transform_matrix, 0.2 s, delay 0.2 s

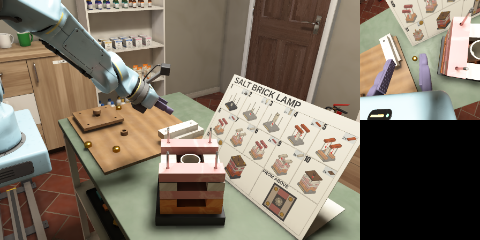R 488 -249 216, 76 -22 -62, -27 -96 0, 49. Base. Camera 119 -842 544, 51 73 -46, 83 -56 2
matrix: 0.594 -0.270 0.758 0.488 -0.164 -0.963 -0.215 -0.249 0.788 0.003 -0.616 0.216; gripper: 0.049
base: 0.000 0.000 0.000

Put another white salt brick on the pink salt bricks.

matrix: 0.610 -0.143 0.780 0.544 -0.084 -0.990 -0.116 -0.175 0.788 0.005 -0.615 0.184; gripper: 0.048
